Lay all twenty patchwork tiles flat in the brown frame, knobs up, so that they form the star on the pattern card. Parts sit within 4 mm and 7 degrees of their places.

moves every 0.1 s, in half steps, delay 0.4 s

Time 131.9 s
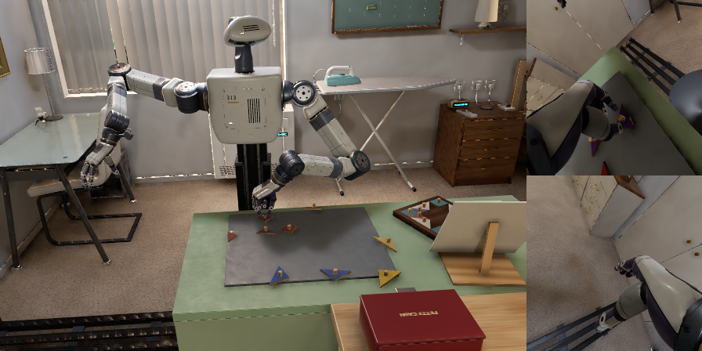C524 R344666616500600500433500426096t515488623i521606624m504606625r487607622l472604602e345592713 L491698604500600500600500496011t515471624i516434625m507456574r490459566l478461560e580673643

Lt500496500i501504500
Lt500499500i500501500
Lt500498499i500502499m500500498r500500498l500500499
Lt500496499i500504499r500500497l500500498
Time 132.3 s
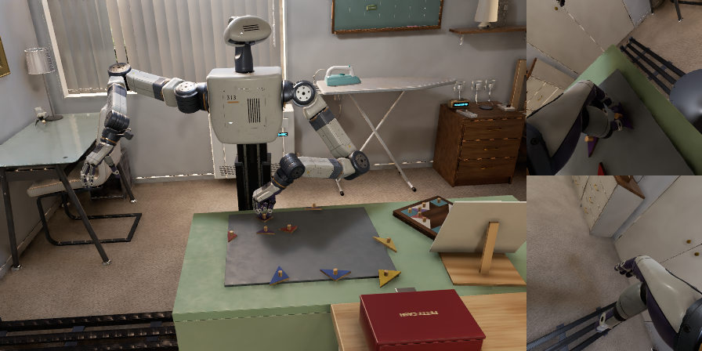C524 R344666616500600500433500426096t515488623i521606624m504606625r487607622l472604602e345592713 L491700604500600500600500496002t515465624i516439625m507457574r490460566l479461560e579673645

Lm500500497
L500488500l500500498
L500468500m500500498r500500499
L512452489500498500500
L533448474
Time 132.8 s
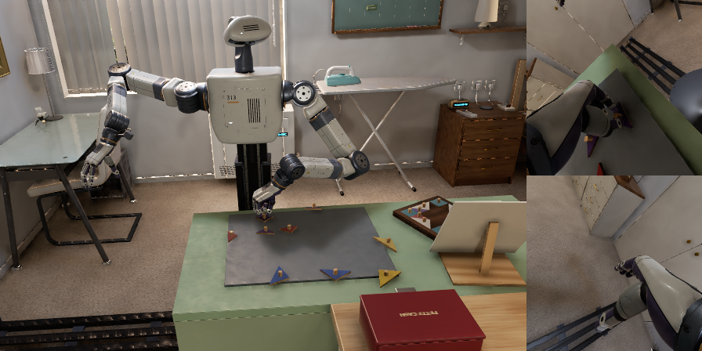C524 R344666616500600500433500426096t515488623i521606624m504606625r487607622l472604602e345592713 L491701604500600500600500496000t515464625i516440626m507457573r490460564l479461558e579673645

L561454456500494500500
L582468444501490499500
L595482438501484499500
L599492439500480500500e547466524
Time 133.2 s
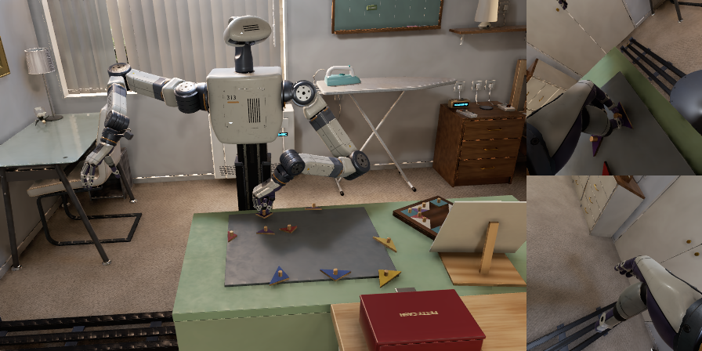C524 R344666616500600500433500426096t515488623i521606624m504606625r487607622l472604602e345592713 L492694602499600499600501497000t515464625i516440626m507457571r490460563l479461557e581671641

L605496442500476500500
L605500448500474500500
L609500449500472500500
L607502454500470500500
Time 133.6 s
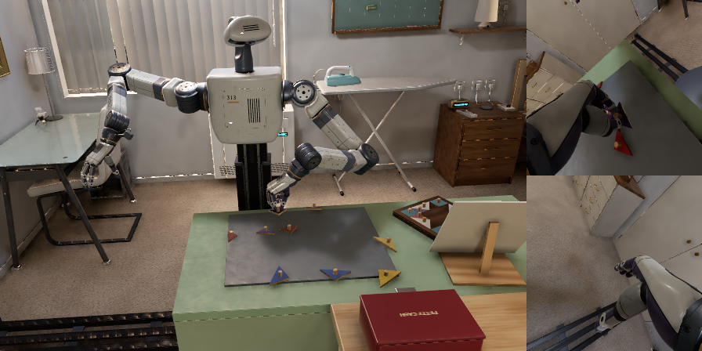C524 R344666616500600500433500426096t515488623i521606624m504606625r487607622l472604602e345592713 L509688591500600500600500505000t515464625i516440626m507457571r490460563l479461557e591663643

L610500456501466499500
L611500464500464497500
L613500468499462499500
L614500472499462499500e526470539
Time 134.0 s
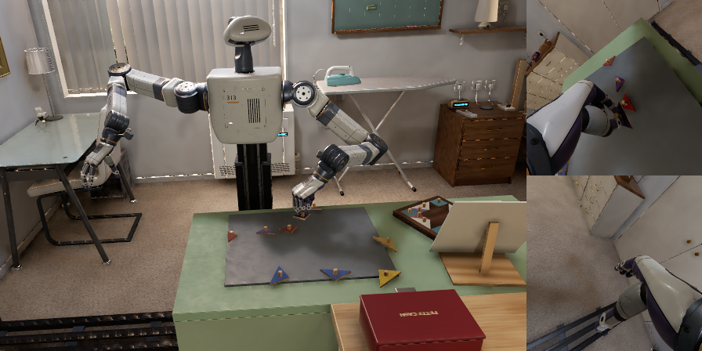C524 R344666616500600500433500426096t515488623i521606624m504606625r487607622l472604602e345592713 L531688581499600500597501523000t515464625i516440626m507457571r490460563l479461557e600656650

L615500476500462500500e522474537
L619500481501462499500e519474537
L618500488501462499500
L616500492499464499500
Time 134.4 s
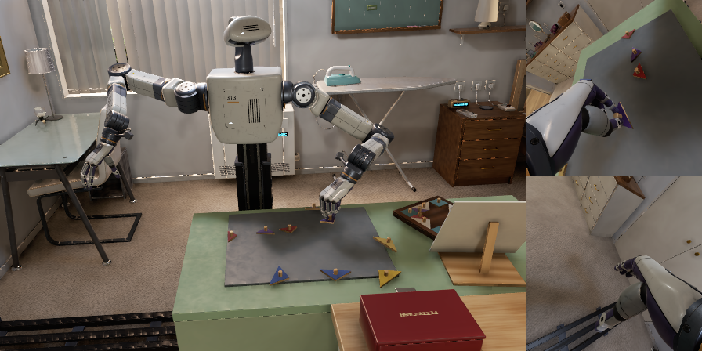C524 R344666616500600500433500426096t515488623i521606624m504606625r487607622l472604602e345592713 L550688574500600500590500544000t515464625i516440626m507457571r490460563l479461557e605650656

L618502496499464499500
L619500501500466497500
L620500505501468499500
L617500510500470500500
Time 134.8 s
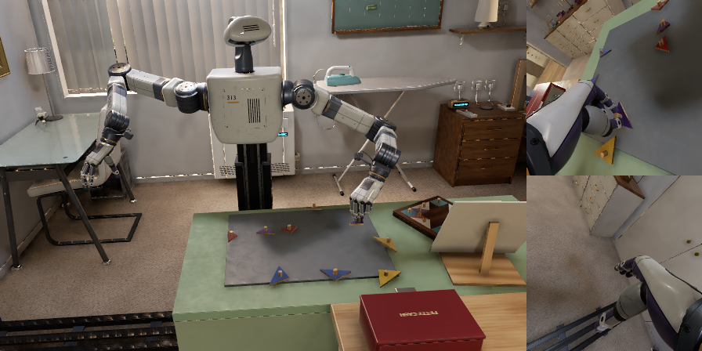C524 R344666616500600500433500426096t515488623i521606624m504606625r487607622l472604602e345592713 L574688570499600501575500566000t515464625i516440626m507457571r490460563l479461557e609645663

L618500515500472500500
L617500519500476497500
L613502523500480497500
L614504527501482499500
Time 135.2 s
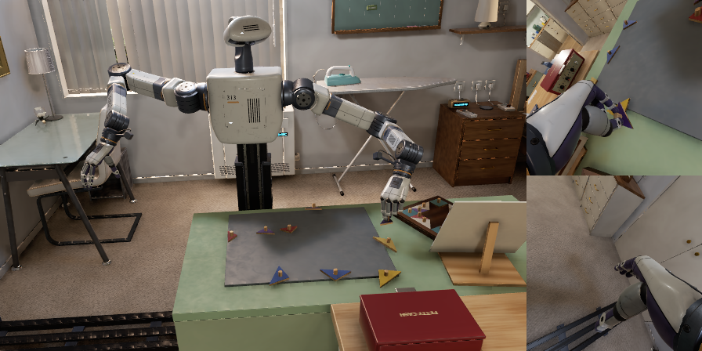C524 R344666616500600500433500426096t515488623i521606624m504606625r487607622l472604602e345592713 L598688570500600500557500582000t515464625i516440626m507457571r490460563l479461557e610642669

L603510527501486499500
L587516522
L555528517499496499500
L527534508
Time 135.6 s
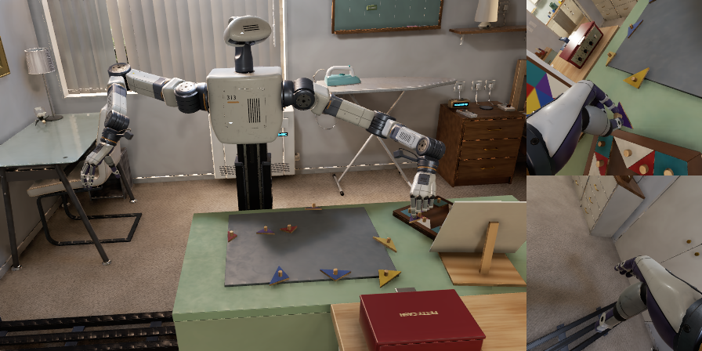C524 R344666616500600500433500426096t515488623i521606624m504606625r487607622l472604602e345592713 L624688575500600500541500591000t515464625i516440626m507457571r490460563l479461557e610642672

L506532503
L500516500501500499500
L499506499
Le504492502
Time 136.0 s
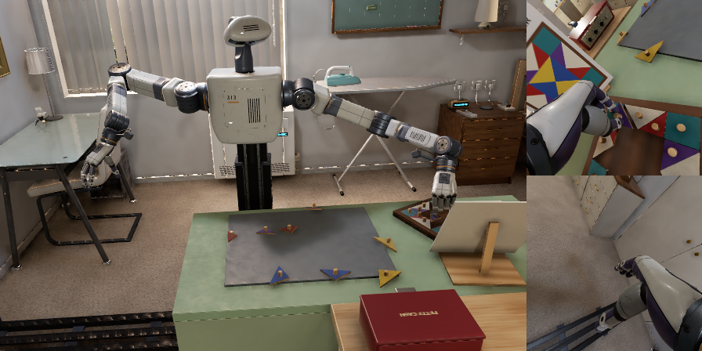C524 R344666616500600500433500426096t515488623i521606624m504606625r487607622l472604602e345592713 L639692579500600500536500593000t515464625i516440626m507457571r490460563l479461557e610643670

hold
hold
L500500500499500501500
L497504500
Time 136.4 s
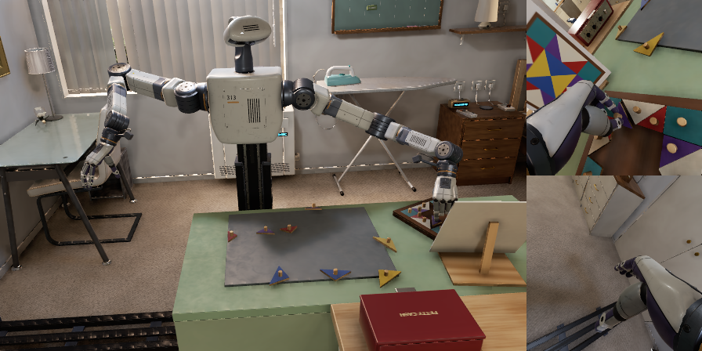C524 R344666616500600500433500426096t515488623i521606624m504606625r487607622l472604602e345592713 L640695579500600500536500593000t515464625i516440626m507457571r490460563l479461557e610643670

L497510500
L499512499
L497510497
L495506494
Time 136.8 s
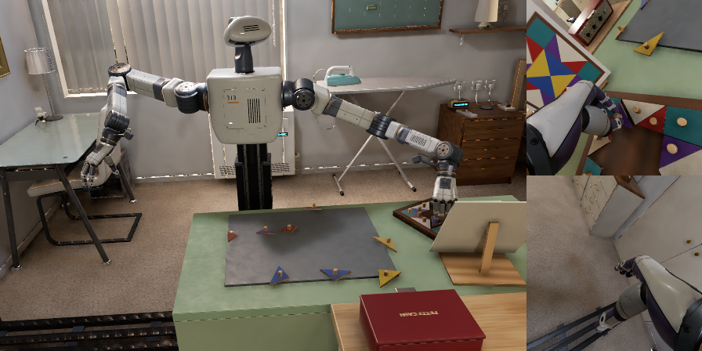C524 R344666616500600500433500426096t515488623i521606624m504606625r487607622l472604602e345592713 L640695579500600500535500593000t515464625i516440626m507457571r490460563l479461557e610642670

L493504493
L495502491
L496502496
L499502499
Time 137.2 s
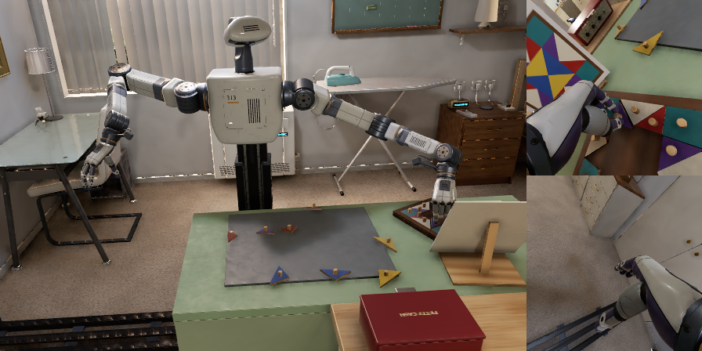C524 R344666616500600500433500426096t515488623i521606624m504606625r487607622l472604602e345592713 L639697579500600500535500593000t515464625i516440626m507457571r490460563l479461557e610644670

hold
L500502500
hold
hold
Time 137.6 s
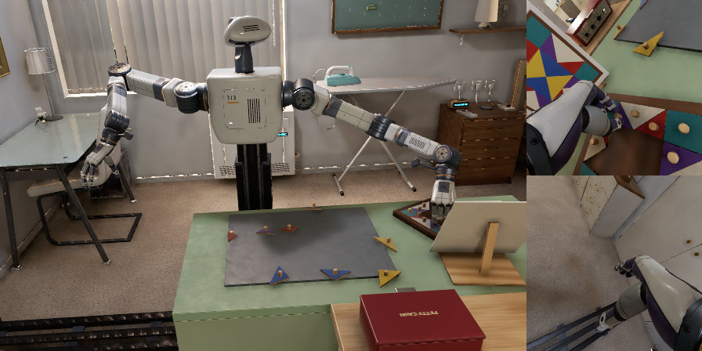C524 R344666616500600500433500426096t515488623i521606624m504606625r487607622l472604602e345592713 L638698577500600500536500593000t515464625i516440626m507457571r490460563l479461557e610644669

hold
Lt500498499i500502499
Lt499500500i500501500
Lt500502500i500498500
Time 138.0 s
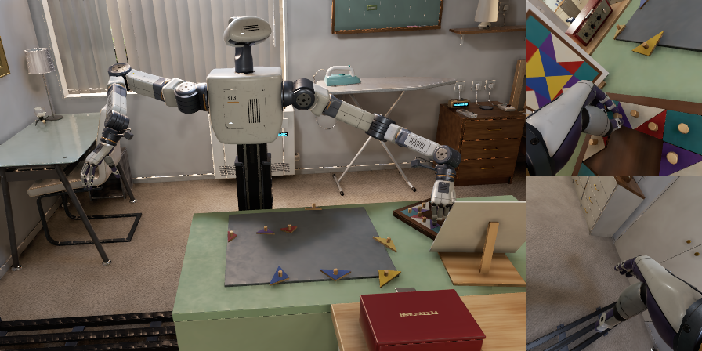C524 R344666616500600500433500426096t515488623i521606624m504606625r487607622l472604602e345592713 L638698578500600500535500593000t515464625i516440626m507457571r490460563l479461557e609644669

Lt500504500i499495500
Lt500504500
Lt500504500i499497500m500500501
Li500501500m500500502r500500502l500500501
Li500501500l500500502
L500488500m499500502r500500502
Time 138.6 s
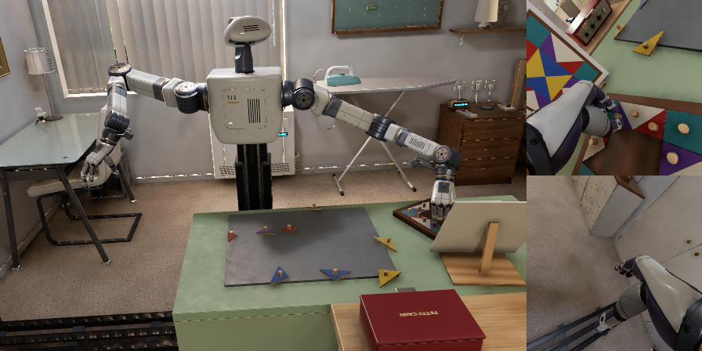C524 R344666616500600500433500426096t515488623i521606624m504606625r487607622l472604602e345592713 L638698578500600500535500593004t515467625i515438626m507457571r490460563l479461557e609644669

L500468500
L480458499r500500501
L446464498m500500501l500500501
L412478500t501503500i500497500
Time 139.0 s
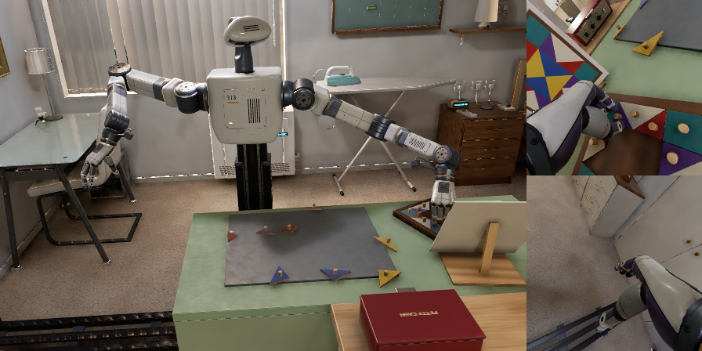C524 R344666616500600500433500426096t515488623i521606624m504606625r487607622l472604602e345592713 L638698578500600500535500593008t515470625i515437626m507457572r490460565l478461558e609644669

L392488500500498503500
L384496499
L381500499500496500500l501500500
L381500499500496500500e495506521
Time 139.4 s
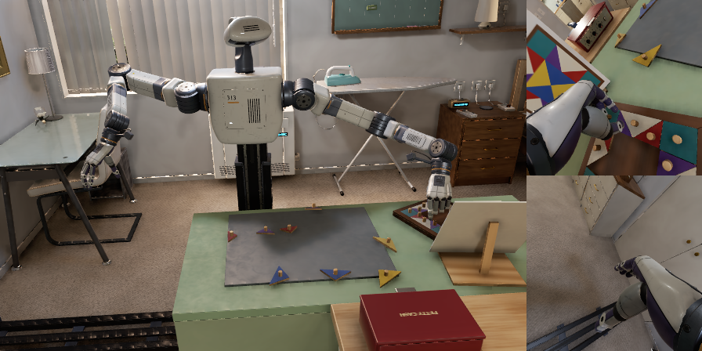C524 R344666616500600500433500426096t515488623i521606624m504606625r487607622l472604602e346592713 L628691577500600500536500593008t515470625i515436626m506457574r490460566l478461559e610643674

L381500499500496500500
L381500499500496503500
L381500499499496501500
L381500499500496500500
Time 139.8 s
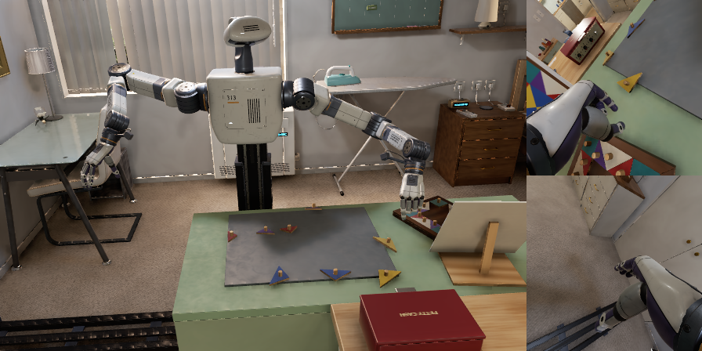C524 R344666616500600500433500426096t515488623i521606624m504606625r487607622l472604602e345592713 L605690577500600500533500594012t515472625i515434626m506457574r490460566l479461560e608646680

L381500499500494500500
L383500498501494501500
L381500499500494503500
L383500498499494501500e467552454
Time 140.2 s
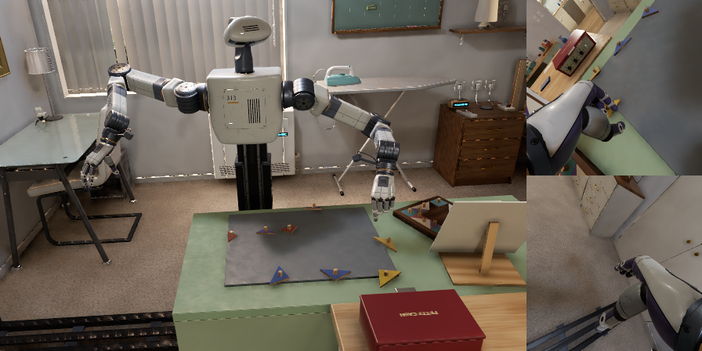C524 R344666616500600500433500426096t515488623i521606624m504606625r487607622l472604602e346592713 L581690577500600499530501595012t515472625i515434626m506457574r490460566l479461560e607647679

L383500498500494500500e455564449
L380500498500494500500e442570442
L381500499500494500500e435570440
L380500501501494501500
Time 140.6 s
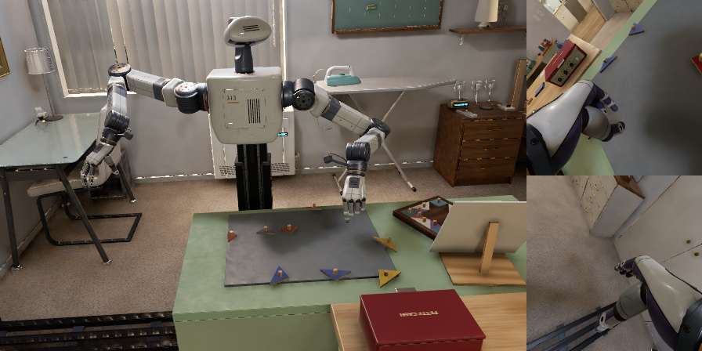C524 R344666616500600500433500426096t515488623i521606624m504606625r487607622l472604602e345592713 L557690577499600500526501597012t515472625i515434626m506457574r490460566l479461560e604654672

L381500499501494501500
L381500499500494500500
L381500499500494500500
L381500499500494500500
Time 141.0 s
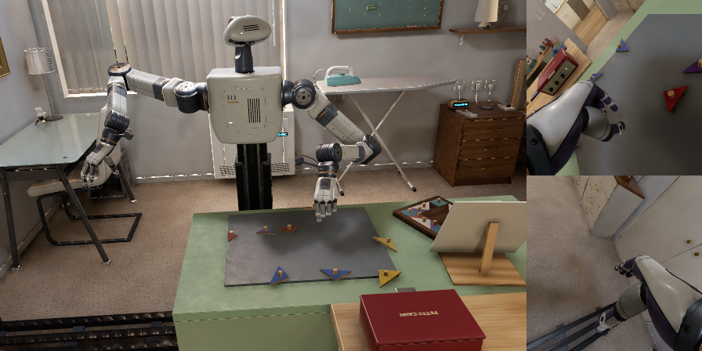C524 R344666616500600500433500426096t515488623i521606624m504606625r487607622l472604602e345592713 L536690576500600500522501597012t515472625i515434626m506457574r490460566l479461560e595664663

L383500498500494500500
L381500499500496500500
L381500499500496500500
L383502501500496500500
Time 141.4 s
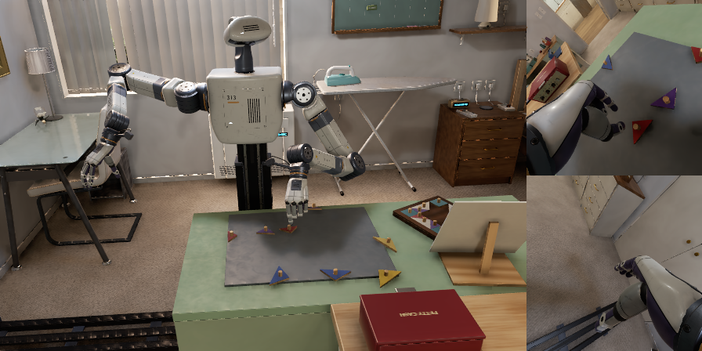C524 R344666616500600500433500426096t515488623i521606624m504606625r487607622l472604602e345592713 L512690576499600500518500598012t515472625i515434626m506457574r490460566l479461560e577677650

L384502499500496500500e411500452
L392506500e429490451
L407510497500498500500e437490463
L426516501e447498484
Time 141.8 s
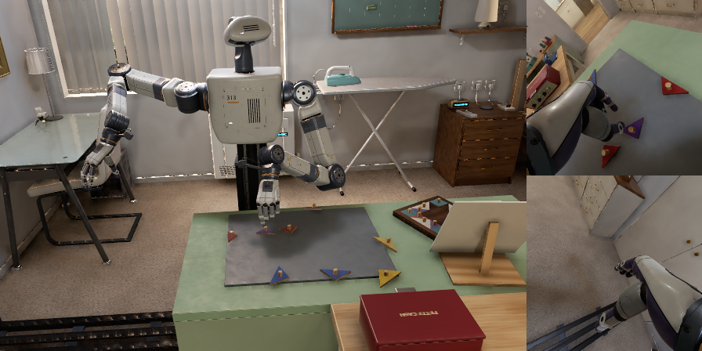C524 R344666616500600500433500426096t515488623i521606624m504606625r487607622l472604602e345592713 L488690576499600500515500599012t515472625i515434626m506457574r490460566l479461560e556683640

L449518501499498501500
L469516502
L486510500
hold
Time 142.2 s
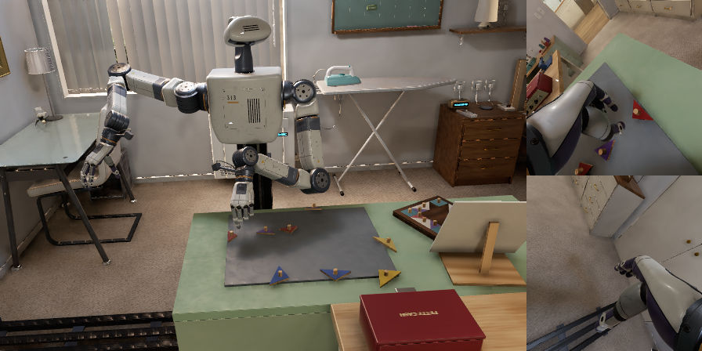C524 R344666616500600500433500426096t515488623i521606624m504606625r487607622l472604602e345592713 L468692576500600500513500599012t515472625i515434626m506457574r490460566l479461560e540683632

hold
hold
L503512500501500499500
L503524500t500497499i500502499
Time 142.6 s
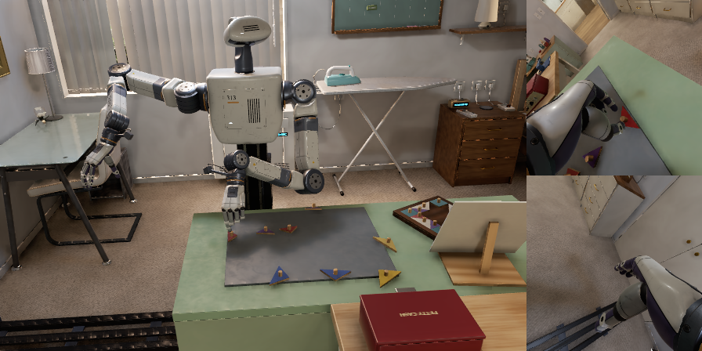C524 R344666616500600500433500426096t515488623i521606624m504606625r487607622l472604602e345592713 L462694576499600499512501599012t515472625i515434626m506457574r490460566l479461560e534683631

L501528499t500498500i500502500
L500522500t499494500i500505500
L500514500
L500510500t499495500i500505500
L500506500t500495500i500505500
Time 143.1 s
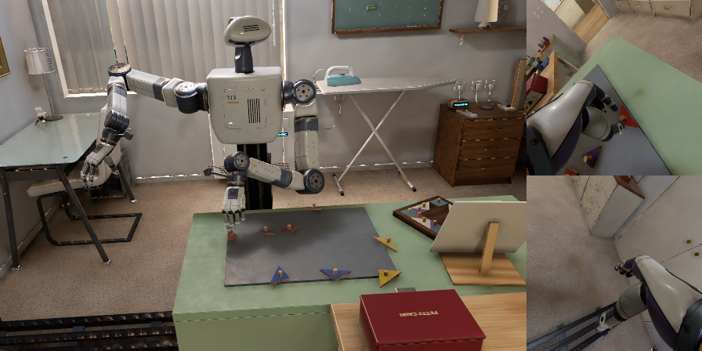C524 R344666616500600500433500426096t515488623i521606624m504606625r487607622l472604602e345592713 L462698576500600500512500599010t516471624i515435625m506457574r490460566l479461560e535683632

Lt501495500i501505500
Lt500498500i500502500
Lt501497499i501504499m500500499r500500499l500500499
Lm500500498r500500498l500500498
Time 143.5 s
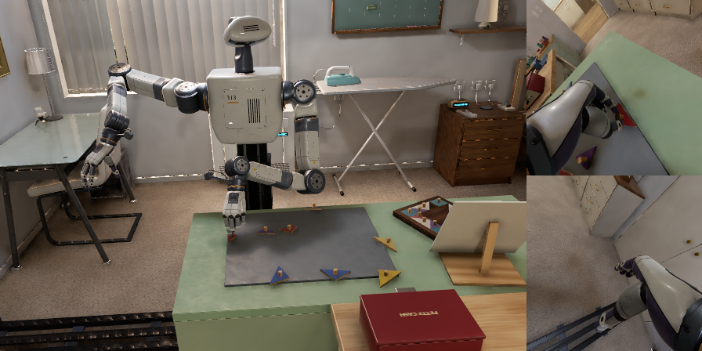C524 R344666616500600500433500426096t515488623i521606624m504606625r487607622l472604602e345592713 L462700576500600500512500599003t515466625i516440626m506457574r490460566l479461560e535684633

Lm500500497
Lt500497499r500499498l500500498
L500490500
L500470500
L513452493
L536448483
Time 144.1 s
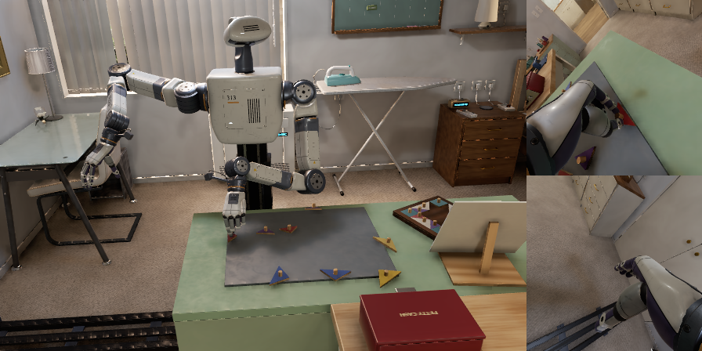C524 R344666616500600500433500426096t515488623i521606624m504606625r487607622l472604602e345592713 L462700576500600500512500599001t515465625i516442626m506457572r490460564l479461558e535684633

L567454469500502500500e550482475
L592468463e579478475
L607480459500502500500e595478487
L611492461500504500500
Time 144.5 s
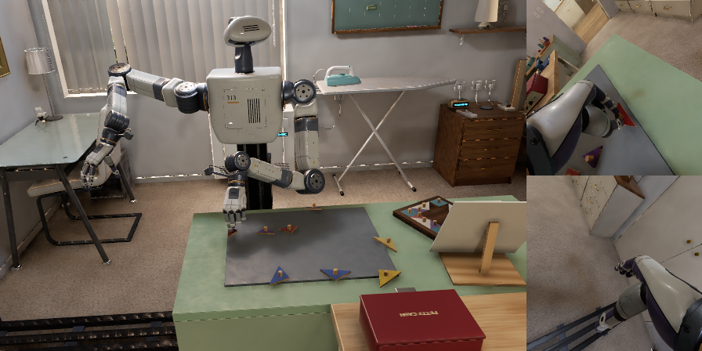C524 R344666616500600500433500426096t515488623i521606624m504606625r487607622l472604602e345592713 L464694575500600500512500599001t515465625i516442626m506457571r490459563l479461557e535683632

L611496464501506499500
L613500468501506499500
L613500471500506500500
L614500475500506500500
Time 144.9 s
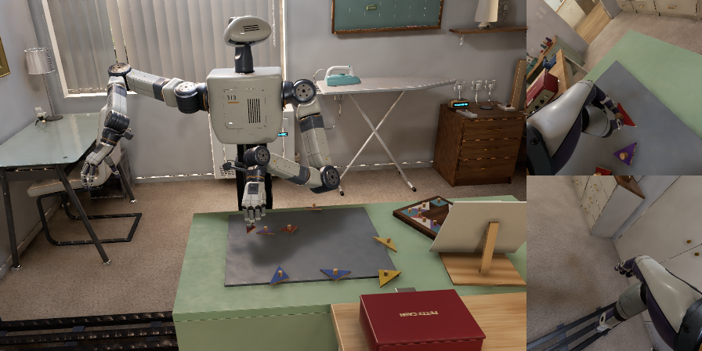C524 R344666616500600500433500426096t515488623i521606624m504606625r487607622l472604602e345592713 L482688568500600500513500599001t515465625i516442626m506457571r490459563l479461557e548679628

L615500479500506500500
L618500482500508500500
L618500488500508500500
L616500492500508500500
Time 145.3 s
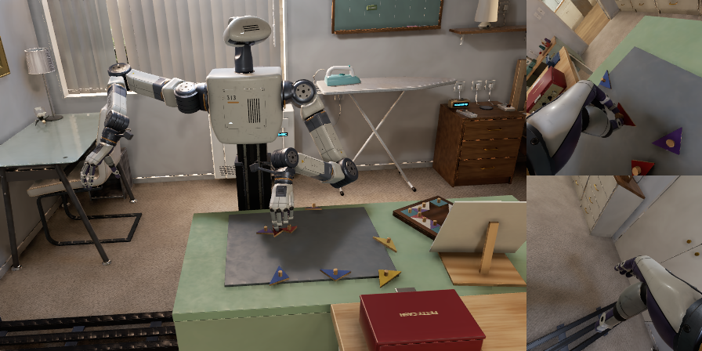C524 R344666616500600500433500426096t515488623i521606624m504606625r487607622l472604602e346592713 L505688561500600500518500598001t515465625i516442626m506457571r490459563l479461557e566675632

L618500496500508500500
L619500501500510500500
L619500506500510500500
L619500512500510500500
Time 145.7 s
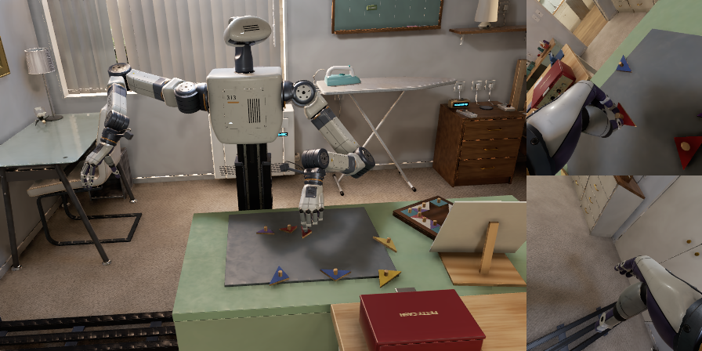C524 R344666616500600500433500426096t515488623i521606624m504606625r487607622l472604602e346592713 L532688558500600500524499597001t515465625i516442626m506457571r490459563l479461557e587666642

L616500517500508500500
L615500520500508500500
L614500525501510501500
L614500530501510501500
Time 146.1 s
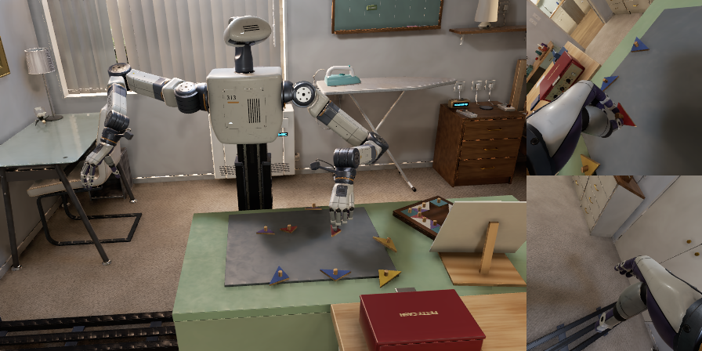C524 R344666616500600500433500426096t515488623i521606624m504606625r487607622l472604602e346592713 L556688559500600500531499595001t515465625i516442626m506457571r490459563l479461557e601655653

L611500536500508500500
L611500541501508499500e513474551
L608500544501510499500
L608502550500510500500
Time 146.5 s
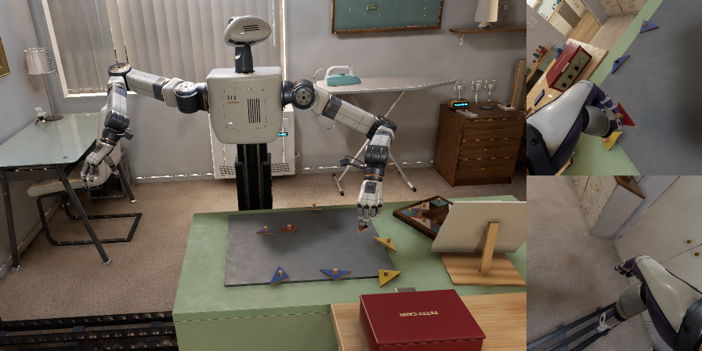C524 R344666616500600500433500426096t515488623i521606624m504606625r487607622l472604602e346592713 L576688563500600501536499593001t515465625i516442626m506457571r490459563l479461557e609645662

L605502553500508500500
L603502557501508499500
L600500559501508499500
L600500565501506499500
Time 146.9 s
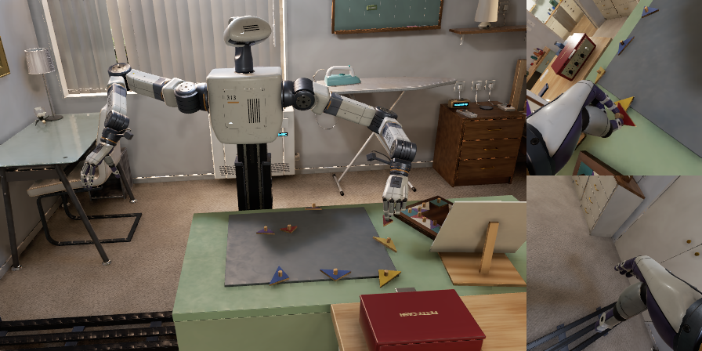C524 R344666616500600500433500426096t515488623i521606624m504606625r487607622l472604602e346592713 L598688572500600501542499591001t515465625i516442626m506457571r490459563l479461557e612638672

L597500568501506499500
L594500568
L591502571503504500500
L588504573503504500500e503490511
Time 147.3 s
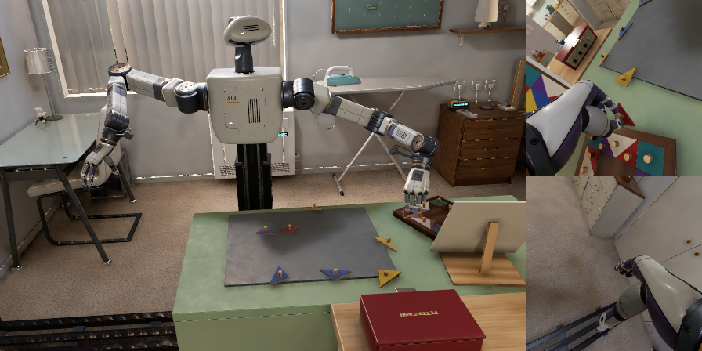C524 R344666616500600500433500426096t515488623i521606624m504606625r487607622l472604602e346592713 L621688585500600500547500588001t515465625i516442626m506457571r490459563l479461557e609642682

L579510569e503490509
L566516558e503492506
L543526539
L521534519
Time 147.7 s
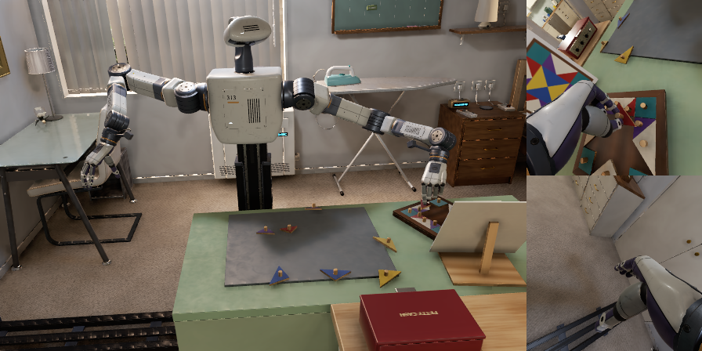C524 R344666616500600500433500426096t515488623i521606624m504606625r487607622l472604602e346592713 L640688599500600501549499587001t515465625i516442626m506457571r490459563l479461557e609642685

L504532504
hold
L499504499
L500500500
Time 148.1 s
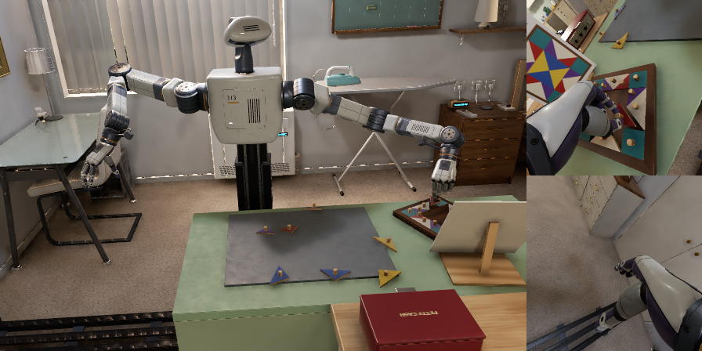C524 R344666616500600500433500426096t515488623i521606624m504606625r487607622l472604602e346592713 L649692608500600501550499587001t515465625i516442626m506457571r490459563l479461557e609641685

hold
hold
L501502499497500503500
L501506499497500506500
L500510500
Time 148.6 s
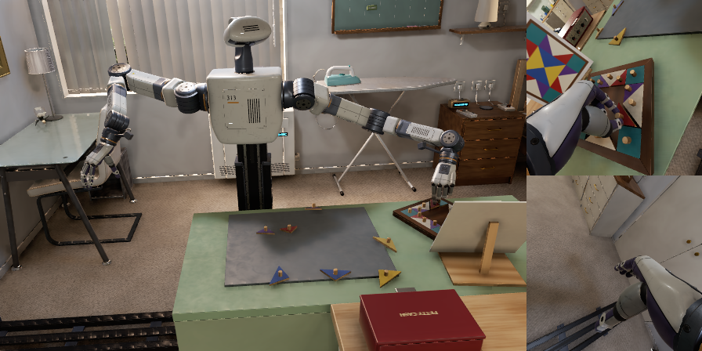C524 R344666616500600500433500426096t515488623i521606624m504606625r487607622l472604602e346592713 L649695608500600502550498587001t515465625i516442626m506457571r490459563l479461557e609643685

L500512500
L498510504
L500506508
L500502511
L500502511
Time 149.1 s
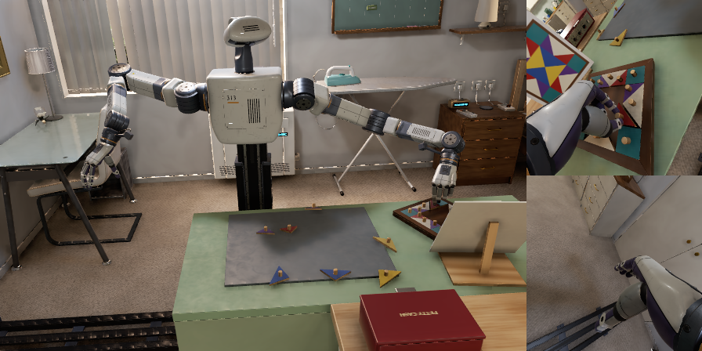C524 R344666616500600500433500426096t515488623i521606624m504606625r487607622l472604602e346592713 L649696608498600500550501587001t515465625i516442626m506457571r490459563l479461557e609643684

L498504507
hold
L500502500
hold
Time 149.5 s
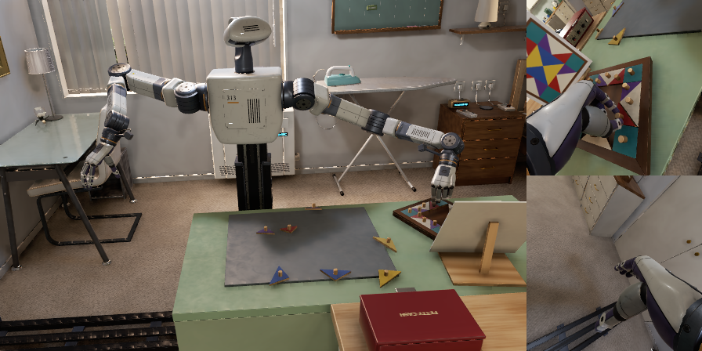C524 R344666616500600500433500426096t515488623i521606624m504606625r487607622l472604602e346592713 L649698610498600500550501587001t515465625i516442626m506457571r490459563l479461557e608644685

hold
Lt501498499i500503499m500500499
Lt500499500i500501500
Lt500501500i500499500m500500501
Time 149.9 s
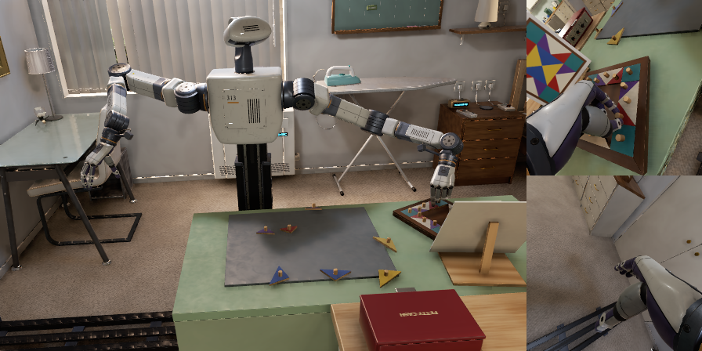C524 R344666616500600500433500426096t515488623i521606624m504606625r487607622l472604602e346592713 L649698610498600500550501587001t515465625i516441626m506457571r490459563l479461557e608644685

Lt500503500i500497500m500500501
Lt500505500i500495500
hold
Lr500500501l500500501
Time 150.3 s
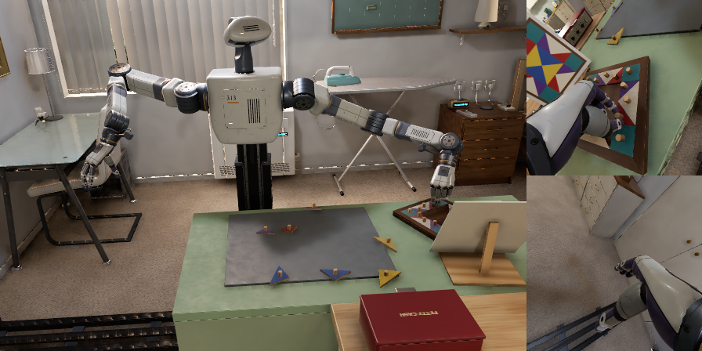C524 R344666616500600500433500426096t515488623i521606624m504606625r487607622l472604602e346592713 L649698610498600500550501587002t515465625i516441626m506457571r490459563l479461557e608644685

Li499500499m500500501r500500502l500500502
L500496500t501500500m500500502
L500480500
L494464497t500499500r500501501l500500501
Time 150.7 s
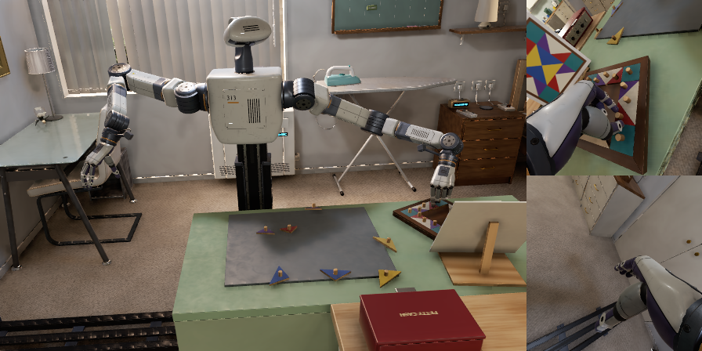C524 R344666616500600500433500426096t515488623i521606624m504606625r487607622l472604602e346592713 L649698610498600500550501587009t515470625i516436626m506457572r490459563l479461557e608644685

L468462486m500500501
L436472473500498500500t500503500i500497500e494502525
L411484463501496501500
L398492459500494500500
L392498459500492500500
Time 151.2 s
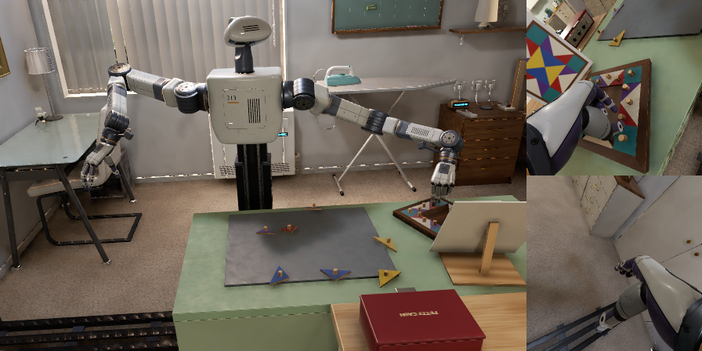C524 R344666616500600500433500426096t515488623i521606624m504606625r487607622l472604602e346592713 L649695610498600500550501587008t515470625i515437625m506457574r490459565l478461559e608643686

L389500461499490501500
L391500463499490501500
L389500464500488500500e493506510
L388500466500486500500e497502506
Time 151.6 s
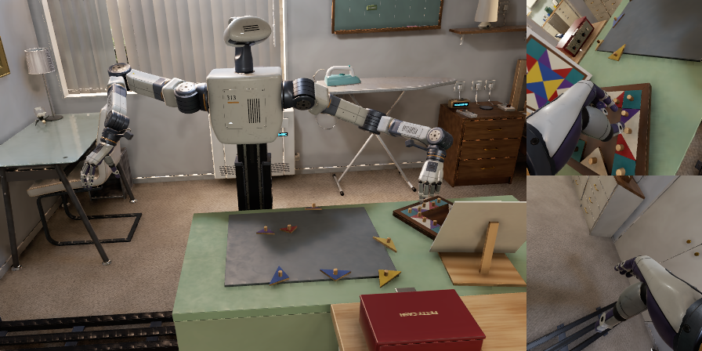C524 R344666616500600500433500426096t515488623i521606624m504606625r487607622l472604602e345592713 L630690602498600501547500588012t515472625i515434625m506457574r490460566l478461559e605646692

L388500468499486501500
L388500471499486501500
L386498473500484500500
L388500474500484500500
